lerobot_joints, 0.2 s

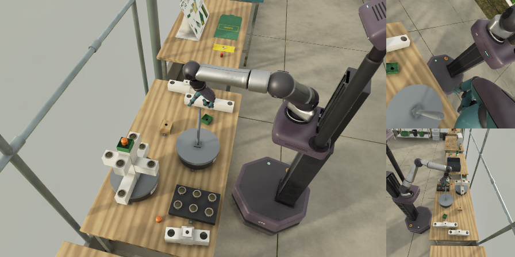R joints -61 50 -63 71 32 101 147, 503 210 415, 22 15 -96, -79 -56 -27, 71, tips 15 -12 123, 16 105 124, 6 44 77, -10 40 66, -22 39 60. Torso joints 707. Base. Camera 183 1060 1359, 24 -58 -78, -91 -41 2
{"j1.pos": -61.1, "j2.pos": 49.5, "j3.pos": -62.9, "j4.pos": 71.4, "j5.pos": 31.6, "j6.pos": 100.9, "j7.pos": 147.4, "grip.pos": 74, "thumb_x.pos": 14.9, "thumb_y.pos": -11.8, "thumb_z.pos": 123.1, "index_x.pos": 15.7, "index_y.pos": 105.2, "index_z.pos": 123.9, "middle_x.pos": 6.1, "middle_y.pos": 44.3, "middle_z.pos": 76.6, "ring_x.pos": -10.1, "ring_y.pos": 40.4, "ring_z.pos": 66.0, "little_x.pos": -21.7, "little_y.pos": 38.9, "little_z.pos": 59.8, "t1.pos": 706.5, "forward.pos": 0.0, "left.pos": 0.0, "turn_left.pos": 0.0}

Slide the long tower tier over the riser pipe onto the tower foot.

{"j1.pos": -60.9, "j2.pos": 49.6, "j3.pos": -62.8, "j4.pos": 71.7, "j5.pos": 31.5, "j6.pos": 100.5, "j7.pos": 147.0, "grip.pos": 69, "thumb_x.pos": 14.9, "thumb_y.pos": -6.2, "thumb_z.pos": 123.6, "index_x.pos": 14.7, "index_y.pos": 99.1, "index_z.pos": 124.5, "middle_x.pos": 6.1, "middle_y.pos": 43.6, "middle_z.pos": 74.2, "ring_x.pos": -10.1, "ring_y.pos": 40.4, "ring_z.pos": 66.0, "little_x.pos": -21.5, "little_y.pos": 38.9, "little_z.pos": 60.1, "t1.pos": 706.5, "forward.pos": -0.2, "left.pos": -0.1, "turn_left.pos": 0.0}
